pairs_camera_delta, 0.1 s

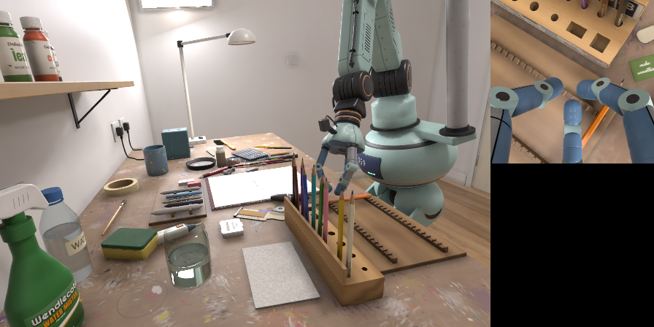R 204 54 617, -24 95 -22, -23 16 96, 15, tips 0 -19 147, 12 7 146, -12 7 146. Base. Camera 328, -7 -95 -30

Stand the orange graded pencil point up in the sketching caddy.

position x=+13 y=-1 z=+19 rotation rx=+12.0 ry=+2.1 rz=-11.9 grip=+1 thumb thumb_x=+0 thumb_y=+0 thumb_z=+0 index index_x=+0 index_y=+0 index_z=+0 | base forward=+0 left=+0 turn_left=+0.0
